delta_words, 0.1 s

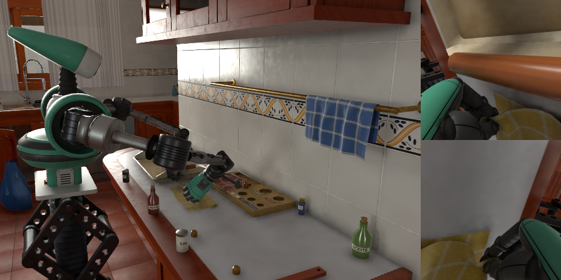R -74 548 1306, -39 56 73, -55 50 -67, 0, tips 14 48 123, 21 55 127, 3 47 126, -13 47 122, -28 49 109. L -148 543 1513, 34 54 -77, 86 -51 3, 0, tips 16 -49 122, 23 -54 127, 5 -50 124, -13 -47 122, -27 -49 109. Base. Camera 591, 0 23 97, 100 1 0

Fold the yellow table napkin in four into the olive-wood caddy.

R left 15 down 6 near 3 tipaway 0t506534479i498476489m502488493r500501500l500501500 L left 9 down 7 near 1 tipleft 1t505470481i496525487m499508496r500499500l500500500
